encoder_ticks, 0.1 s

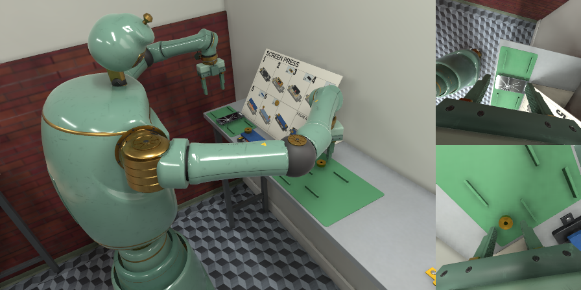R joints 94 28 -84 68 -131 108 119, 621 -198 36, 0 1 -100, -91 41 1, 48. L joints 105 61 -84 103 136 -122 -5, 499 326 137, 0 0 -100, 100 -1 0, 71. Torso joints 249. Base. Camera 54 -760 646, 30 77 -57, 89 -44 -13
3114,2365,1095,2817,552,3278,3403,48,3242,2738,1096,3226,3592,658,1986,71,249,0,0,2048

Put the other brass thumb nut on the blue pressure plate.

3112,2366,1096,2817,551,3277,3407,48,3242,2738,1096,3225,3592,658,1986,71,249,0,0,2048
